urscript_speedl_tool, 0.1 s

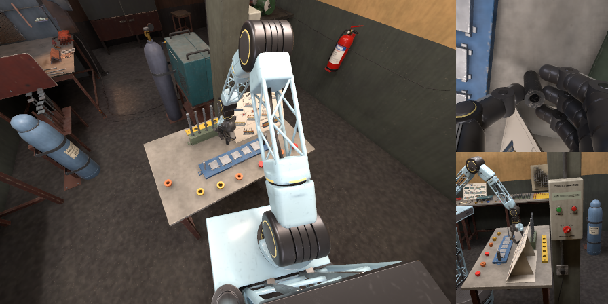R -3 861 729, 0 100 0, -62 0 78, 21, tips 0 -21 174, 30 18 176, 0 23 179, -30 17 176. Camera 929, 0 82 58, 100 0 0

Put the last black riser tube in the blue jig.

speedl(in_tool([0.040, -0.020, -0.139, 0.00, 0.00, 0.04]), a=5)
rq_move(244)
set_thumb([0.000, 0.000, 0.000])
set_index([0.000, 0.000, 0.000])
set_middle([0.000, -0.015, -0.008])
set_ring([0.000, 0.000, 0.000])
